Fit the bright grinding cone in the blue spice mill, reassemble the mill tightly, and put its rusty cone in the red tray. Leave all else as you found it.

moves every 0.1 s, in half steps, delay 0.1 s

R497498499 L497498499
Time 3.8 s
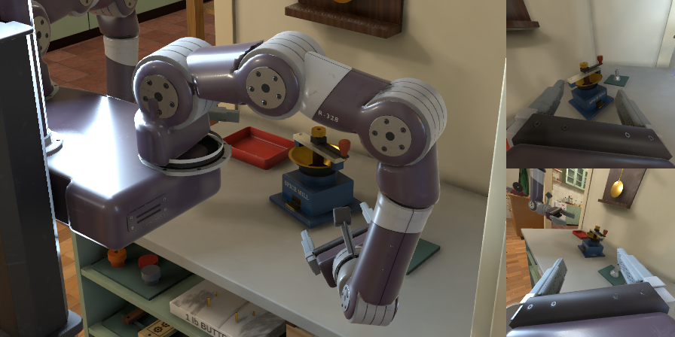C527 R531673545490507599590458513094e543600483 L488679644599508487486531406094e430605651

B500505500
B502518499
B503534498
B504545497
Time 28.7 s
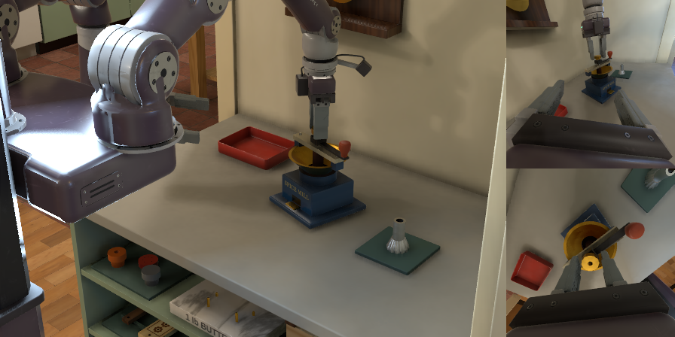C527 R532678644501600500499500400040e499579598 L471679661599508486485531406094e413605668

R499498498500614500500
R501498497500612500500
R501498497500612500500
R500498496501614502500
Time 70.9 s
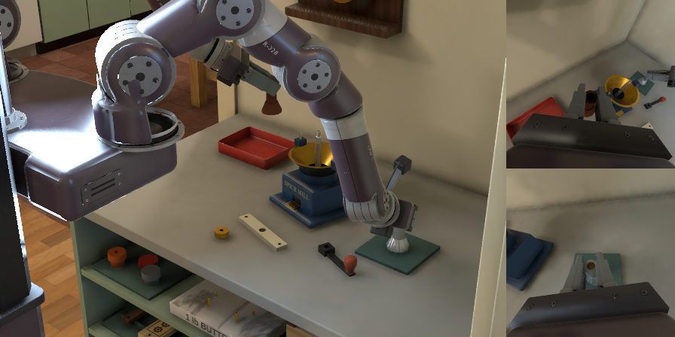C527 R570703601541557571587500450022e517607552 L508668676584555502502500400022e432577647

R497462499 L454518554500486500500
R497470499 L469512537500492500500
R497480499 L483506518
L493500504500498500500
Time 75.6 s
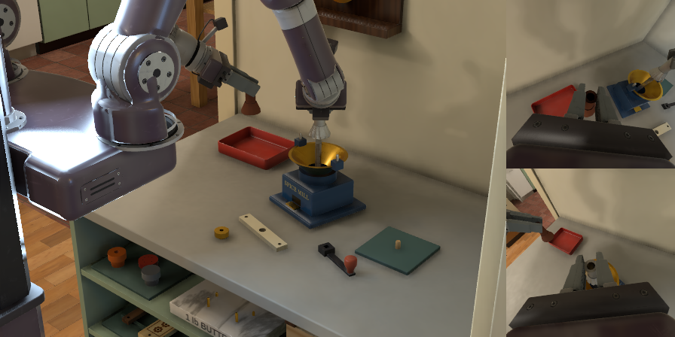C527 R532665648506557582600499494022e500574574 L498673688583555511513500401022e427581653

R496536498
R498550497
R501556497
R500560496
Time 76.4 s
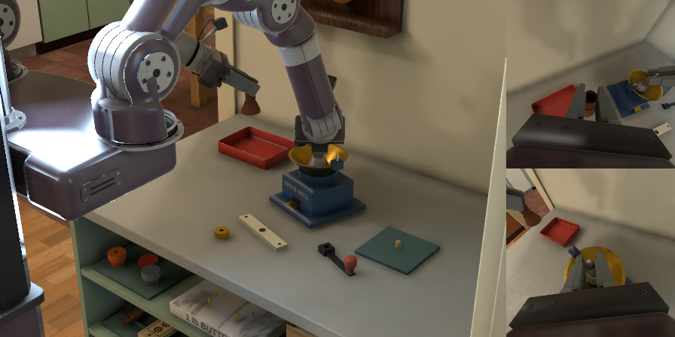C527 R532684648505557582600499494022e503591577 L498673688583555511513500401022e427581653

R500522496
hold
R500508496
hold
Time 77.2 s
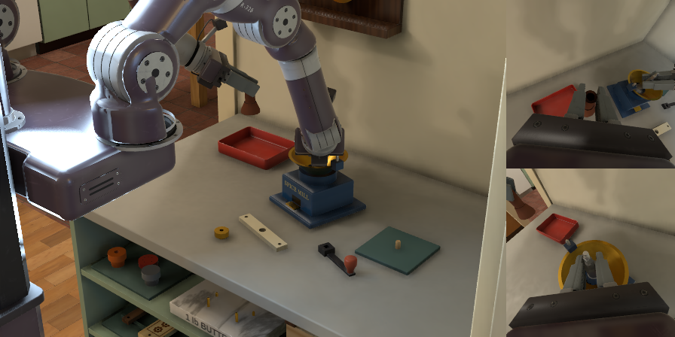C527 R532689648505557582600499494024e504596578 L498673688583555511513500401022e427581653

hold
hold
R499494498
R499480498
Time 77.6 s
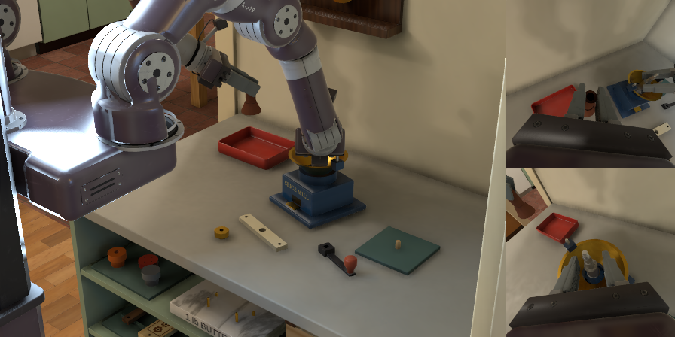C527 R532689648505557582600500494043e504595578 L498673688583555511513500401022e427581653

R499462498
R496444498500496500500
R493432497500490500500
R487416492500484500500
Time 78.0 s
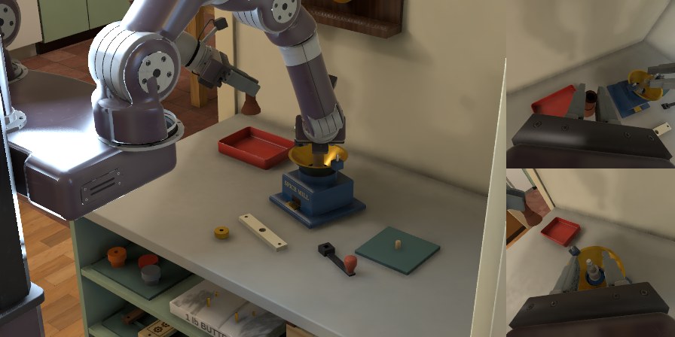C527 R532681647504557582600499496043e503589577 L498673688583555511513500401022e427581653

R480406484500482500500
R468412473500480500500
R457430463500480500500
R448460453500482500500
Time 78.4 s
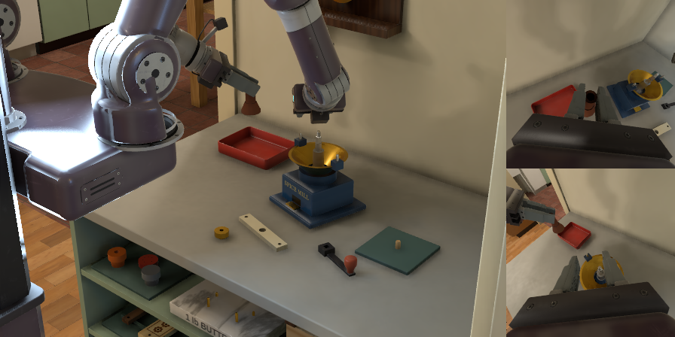C527 R527663643494557582600499508043e501574573 L498673688583555510513500401022e427581653

R442488447501482502503
R437522443501480502500
R436548441500478500522
R441568445500476500500
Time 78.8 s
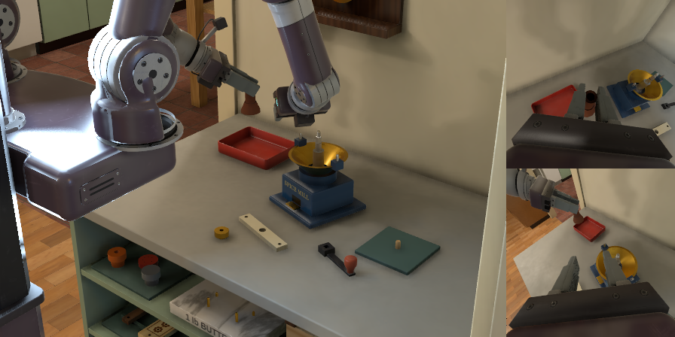C527 R515663632484557580598498521060e499568567 L498673688583555511513500401022e427581653

R447580451500478500521
R457588459500478500500
R464592466500478500506
R470596472500480500500
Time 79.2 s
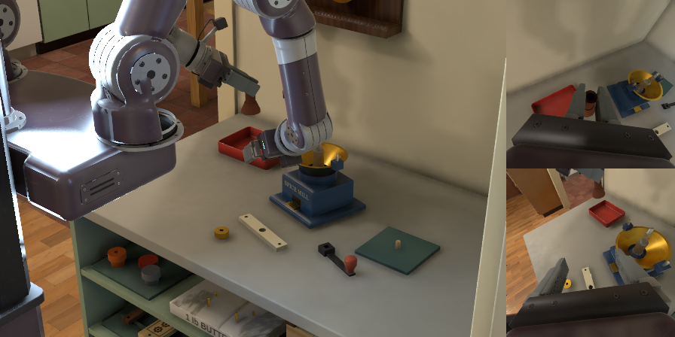C527 R505681623471557577593498537094e503580566 L498673688583555511513500401022e427581653

R476596477500482500500
R483588485500482500500
R489578490499484498500
R493556493499490498500
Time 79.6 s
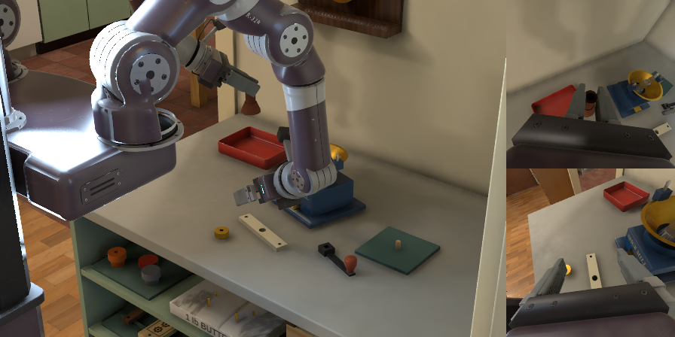C527 R501701619460556572587499550093e508599567 L498673688583555511513500401022e427581653

R497534495499496498500
R499516498
R499504498499500498500
hold
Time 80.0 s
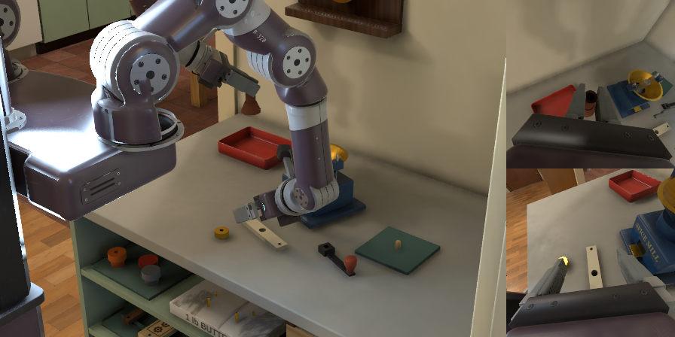C527 R501708619457557570585498553093e509608568 L498673688583555511513500401022e427581653

hold
hold
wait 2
R498514501500500500460
R499528503500500500460
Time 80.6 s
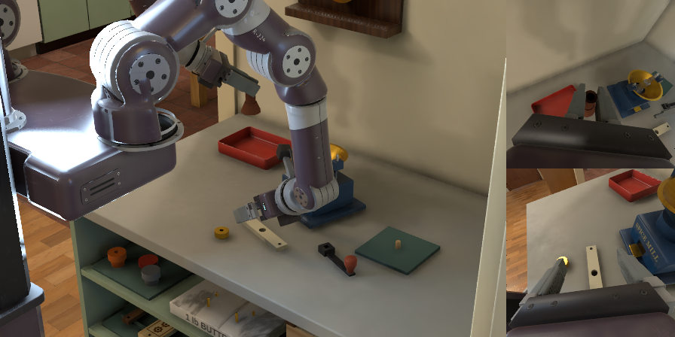C527 R501708619458557570585498553093e509608568 L498673688583555511513500401022e427581653

R500538500500500500461
R500536500
R499530498
R499518498
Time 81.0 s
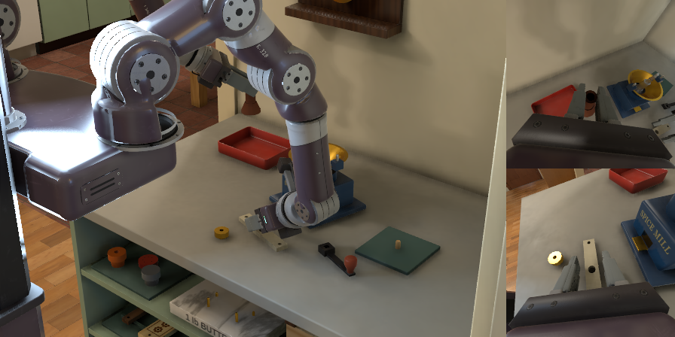C527 R501716619457557570585499553043e509616568 L498673688583555511513500401022e427581653

R498508497
hold
hold
R500498500500502500460
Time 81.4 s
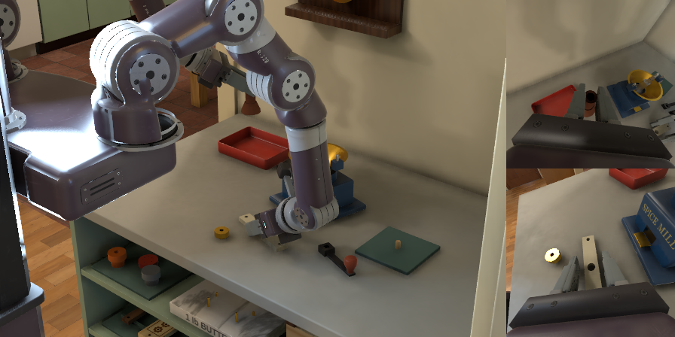C527 R501718619458557570585498553043e509618568 L498673688583555511513500401022e427581653

R497498499500500500460
R497498499500500500475
hold
R499496498
R499486498
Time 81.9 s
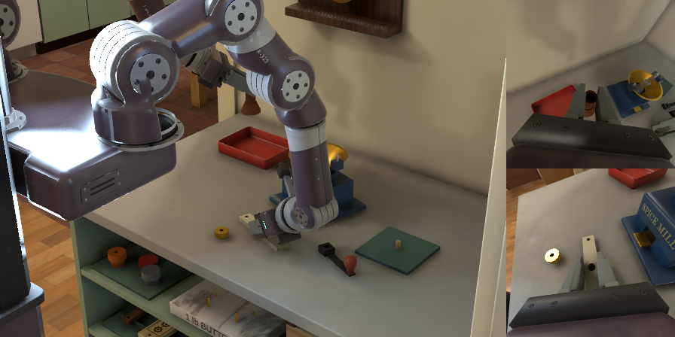C527 R501718619458557570585499552026e509618568 L498673688583555511513500401022e427581653

R499472498
R497464499
R498460501
R497464499
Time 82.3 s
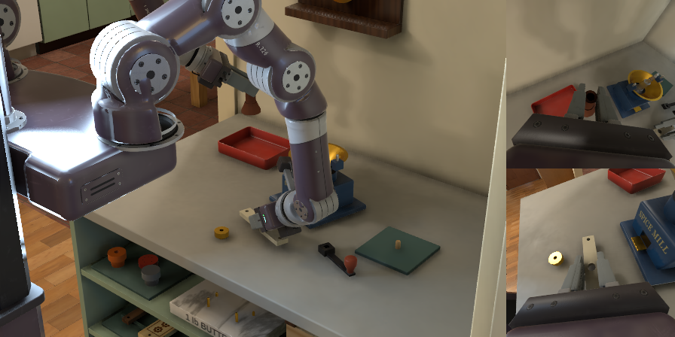C527 R501713619458557570585499552026e509614568 L498673688583555511513500401022e427581653

R499470498
R499482498
hold
hold
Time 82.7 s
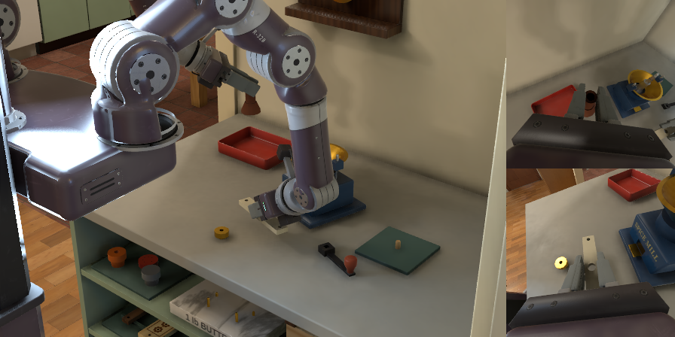C527 R501708619458557570585499552026e509608568 L498673688583555511513500401022e427581653

hold
R498478501
R501454502
R508430509502498499500
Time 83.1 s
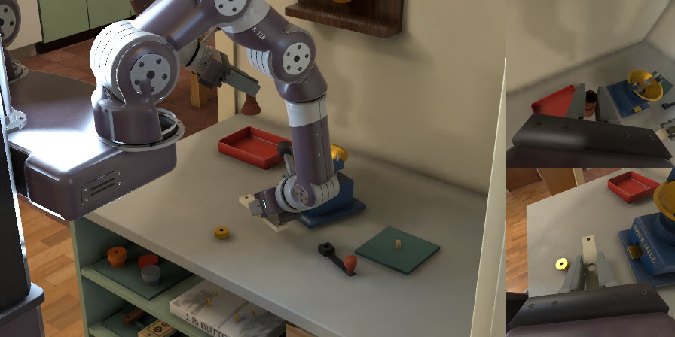C527 R501705619458557570585499552026e509607568 L499673688583555511513500401022e427581653

R515416516
R527408528
R538410537501498502500
R545416544
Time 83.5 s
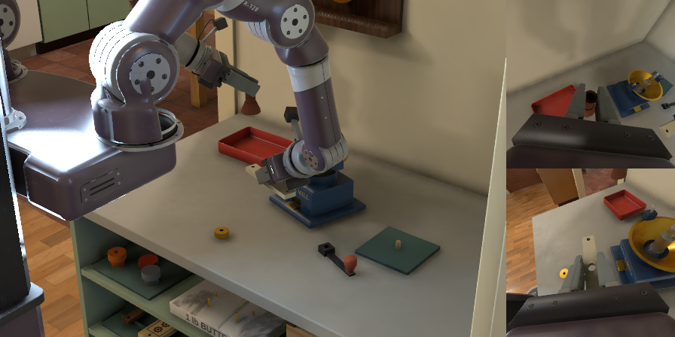C527 R506688623458557570585498553026e508592568 L498673688583555511513500401022e427581653

R551424550500498500500
R556432554500498500500
R561438558
R562450560502498499500
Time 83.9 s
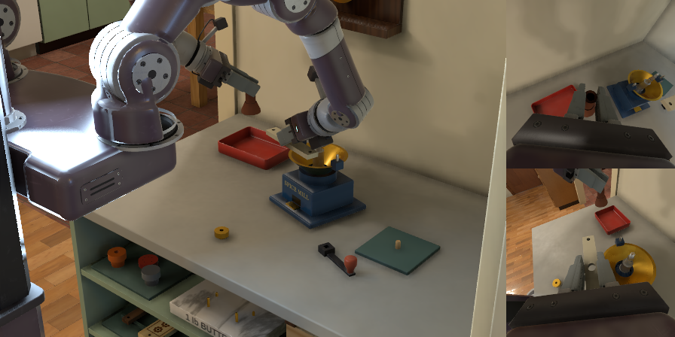C527 R517673634456558569584499554026e509583571 L498673688583555511513500401022e427581653

R559464557
R545488544
R534506530
R517516515
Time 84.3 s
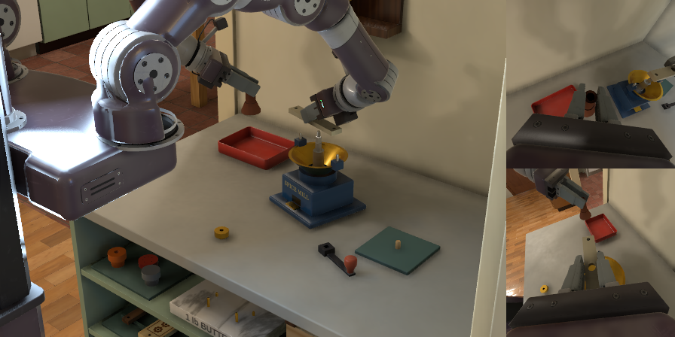C527 R529668645455558569583498555026e513586576 L498673688583555511513500401022e427581653

R505516504
R499510498
hold
hold
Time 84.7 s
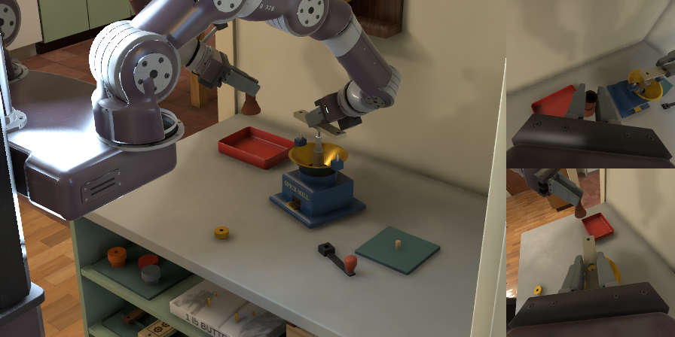C527 R530671647456557569584498555026e514591577 L498673688583555511513500401022e427581653

hold
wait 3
R498508497
R499518498
R499524498
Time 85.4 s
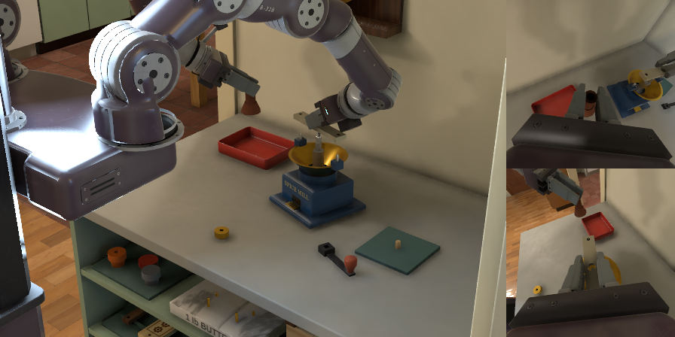C527 R530673647456557569584498555026e514591577 L498673688583555511513500401022e427581653

R499524498
R496524498
R496520498
R497518499
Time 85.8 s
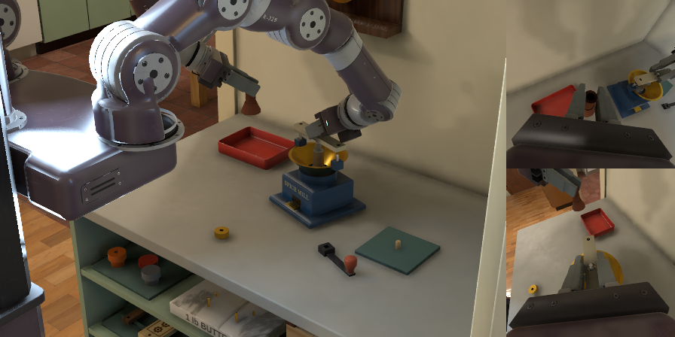C527 R530678647456557569584498555026e515596578 L498673688583555511513500401022e427581653

R499514498
hold
hold
hold
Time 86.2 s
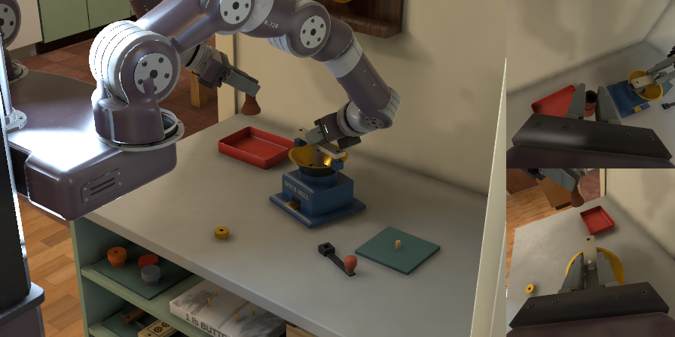C527 R530681647456557569584498555026e515600578 L498673688583555511513500401022e427581653

R499504498
R499512498
R499514498
R499510498
hold
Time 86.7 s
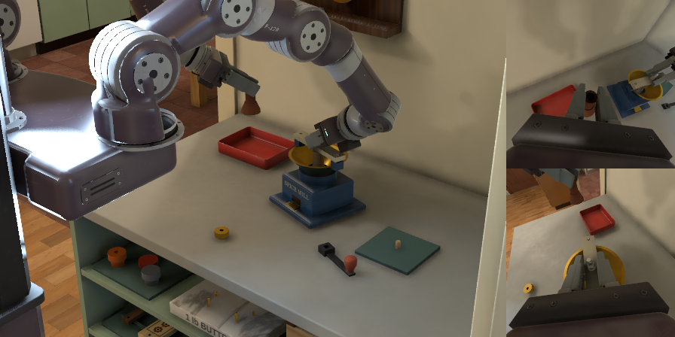C527 R530683647456557569584498555026e515602578 L498673688583555511513500401022e427581653

hold
R498502497500498500500
hold
hold
R497502499500500500517
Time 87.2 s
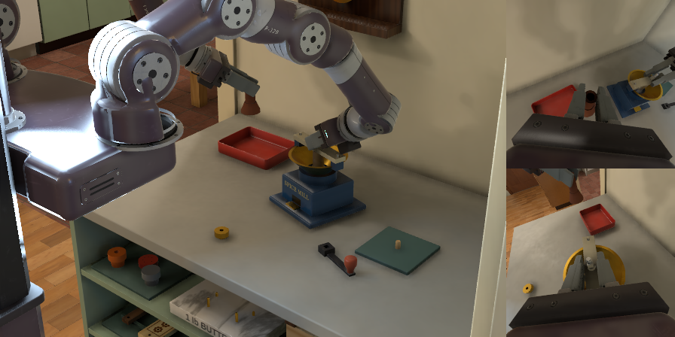C527 R530684647456557569584498555026e515603578 L498673688583555511513500401022e427581653

hold
hold
hold
R498494497
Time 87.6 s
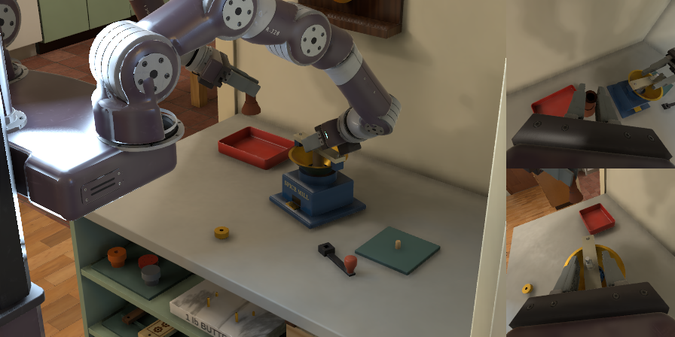C527 R530684647456557569584498555043e515603578 L499673688583555511513500401022e427581653

R498476497
R498458494499500498500
R497448481498500497500
R498450463496502498500
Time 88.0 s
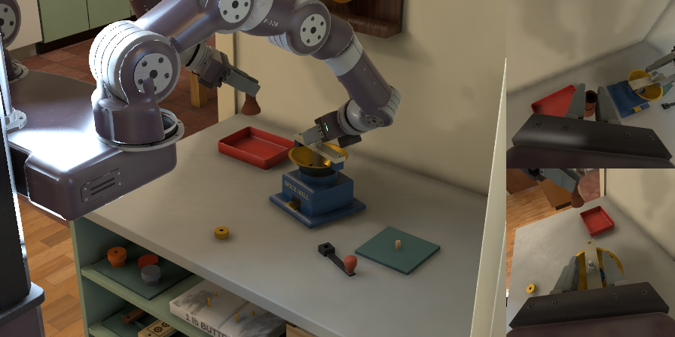C527 R531679646456558569584498555043e515599578 L498673688583555511513500401022e427581653

R498470437493502497500
R498494416493502497500
R498518401493504497500
R499538398491504497525
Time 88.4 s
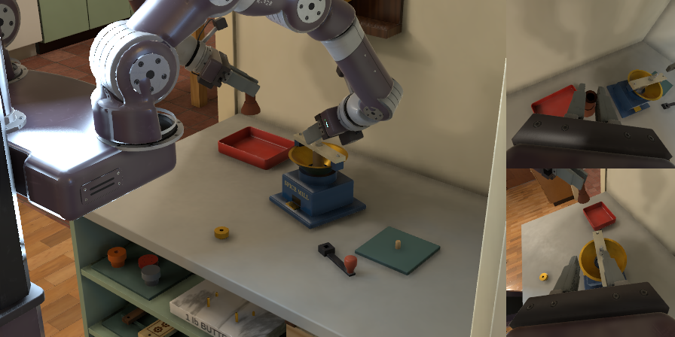C527 R531675632460561568585498552043e515587571 L498673688583555510513500401022e427581653

R498556401491504497500
R497566407491504497540
R497576414490504495526
R499582425490504495500
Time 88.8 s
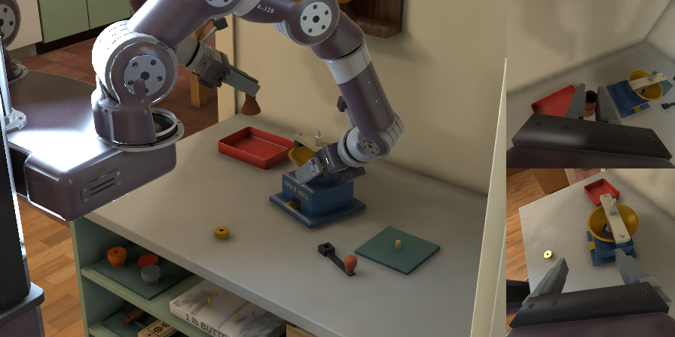C527 R531687612464566566587498549094e517589561 L498673688583555511513500401022e427581653

R498586442492504495500
R497582459492504495500
R498564478
R499540491496502498500
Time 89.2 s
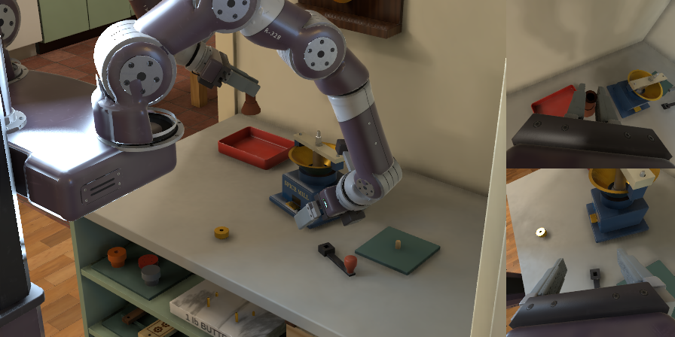C527 R531704601467570563588499547094e520600556 L498673688583555511513500401022e427581653

R498518497
hold
R497500499499500498500
hold
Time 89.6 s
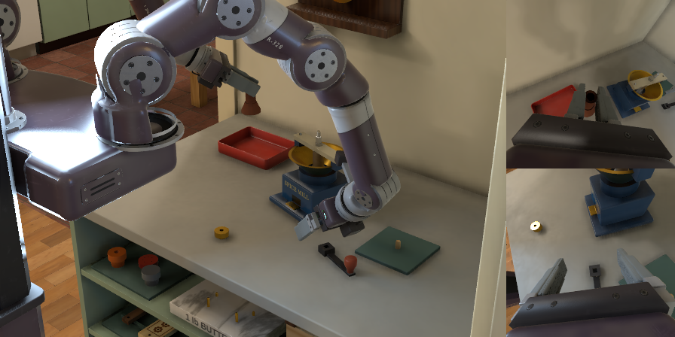C527 R531708601468571563588499547094e520605555 L498673688583555511513500401022e427581653

hold
R499498498
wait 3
R500512500500500500460
R501528502500500500460
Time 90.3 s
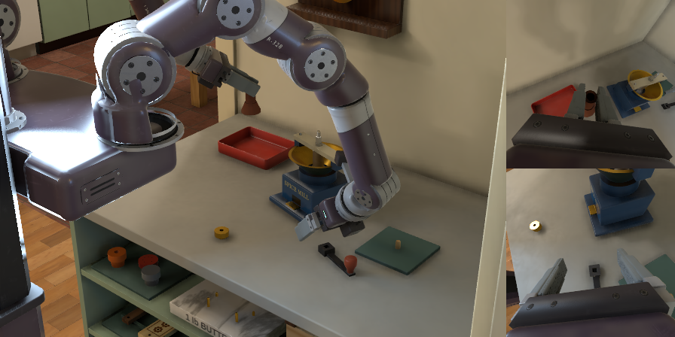C527 R531708601468571562588498547094e520605555 L498673688583555511513500401022e427581653

R500536500500500500466
R500536500
R499528498
R499518498
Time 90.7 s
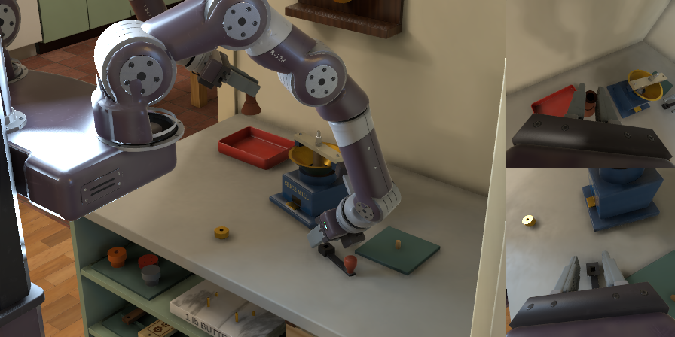C527 R532715601468571562588499547042e520612556 L498673688583555511513500401022e427581653

hold
R497500499
R497498499
R497498499500500500460
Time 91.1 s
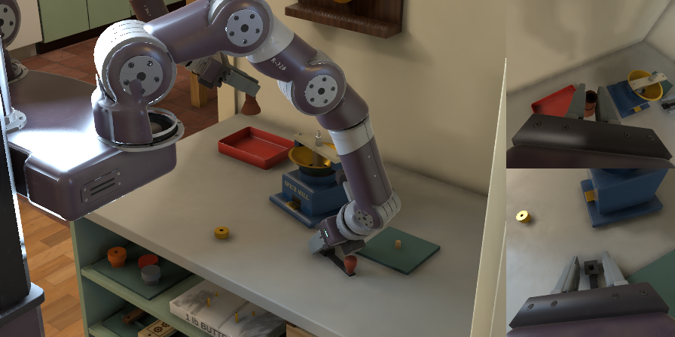C527 R532718601468571562588499547042e520615556 L498673688583555511513500401022e427581653

R497498499500500500460
R497498499500500500463
hold
R497496499
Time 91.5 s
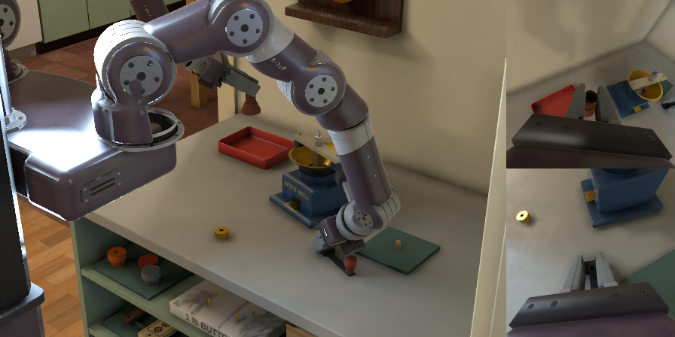C527 R532718601468571562588499547023e520615556 L498673688583555511513500401022e427581653

R497486499
R500472500
R500462500
R497460499
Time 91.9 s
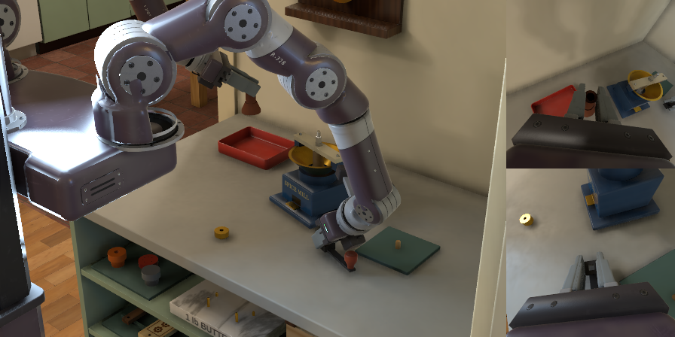C527 R532714601468571562588499547023e520612556 L499673688583555511513500401022e427581653

R497464499500500500500
R497472499
R497482499
hold
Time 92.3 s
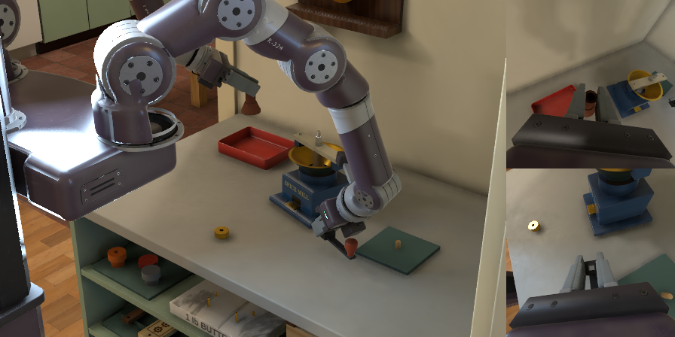C527 R532708601468571562588499547023e520605556 L498673688583555511513500401022e427581653

hold
hold
R499478506
R499456513499498498500
R496436531499496498500
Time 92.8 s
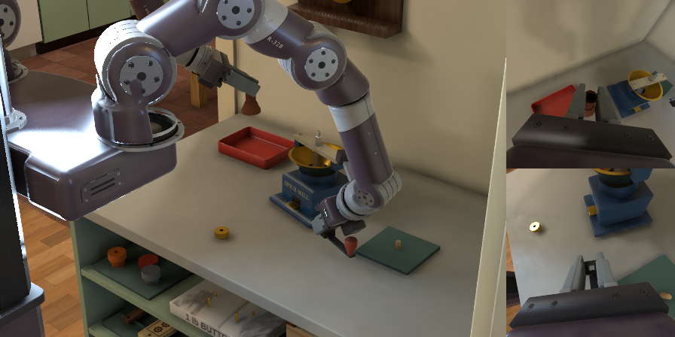C527 R532706602468571562588499547023e520604556 L499673688583555511513500401022e427581653

R495426551500496500500
R495422565501494502500
R495422573501494502500
R494426575500494500500
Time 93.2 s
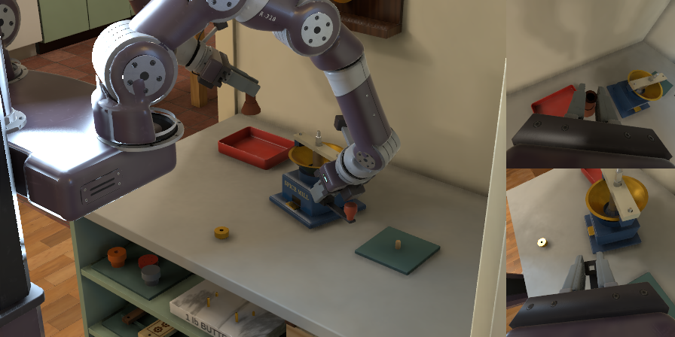C527 R531692611467572561587498549023e517592562 L498673688583555511513500401022e427581653

R496428579502494499500
R496430581
R497434583502496499500
R496444581500496500500
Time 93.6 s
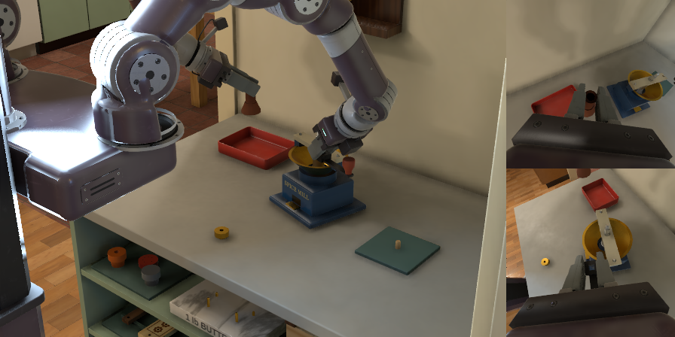C527 R531677628465572560585498552023e513582570 L498673688583555511513500401022e427581653

R496456579500496500500
R495476563503496501500
R497496543
R499510520
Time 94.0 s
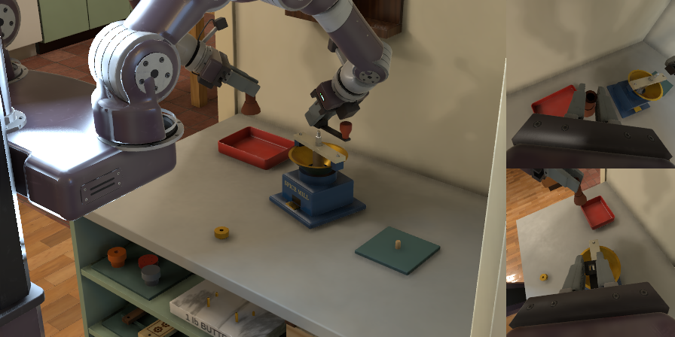C527 R530669644462572559583499555023e511581578 L498673688583555511513500401022e427581653

R499516506
hold
R499502498499500498500
hold
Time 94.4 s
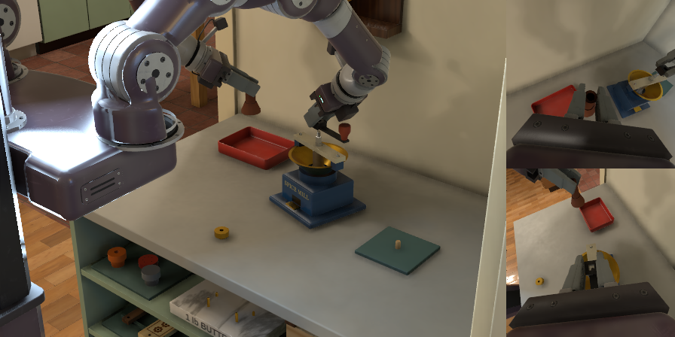C527 R530671647462571559583498555023e511584580 L498673688583555511513500401022e427581653

hold
hold
R498498497
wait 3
R499498498
R499500498
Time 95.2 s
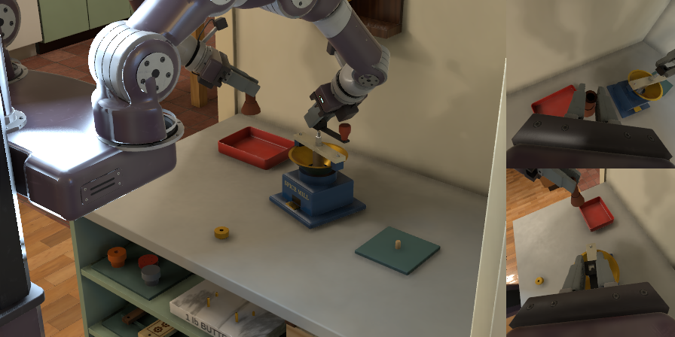C527 R530672647463572559583498555023e511584580 L498673688583555511513500401022e427581653

R498506497
R498510497
R499512498502500499500
R499510498
